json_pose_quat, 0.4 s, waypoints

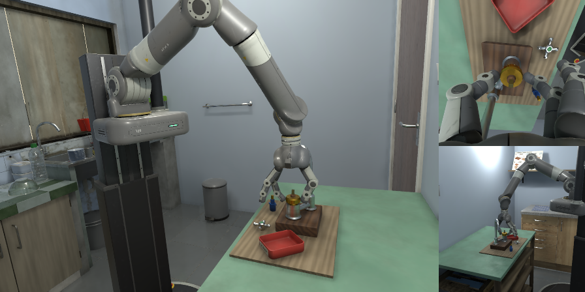R 467 339 119, 0 1 -100, -89 -46 -1, 47, tips 0 -37 176, 30 94 176, 0 34 178, -30 102 173. Base. Camera 980 -363 473, -77 61 -20, 63 77 -8
{"arm": {"position": [0.467, 0.339, 0.119], "rotation": [0.004, -0.854, 0.520, 0.001], "gripper": 0.047, "thumb": [0.000, -0.037, 0.176], "index": [0.030, 0.094, 0.176], "middle": [0.000, 0.034, 0.178], "ring": [-0.030, 0.102, 0.173]}, "base": [0.000, 0.000, 0.000]}

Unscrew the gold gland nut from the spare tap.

{"arm": {"position": [0.467, 0.338, 0.119], "rotation": [0.001, -0.562, 0.827, -0.003], "gripper": 0.050, "index": [0.030, 0.115, 0.165], "middle": [0.000, 0.036, 0.178], "ring": [-0.030, 0.118, 0.162]}}
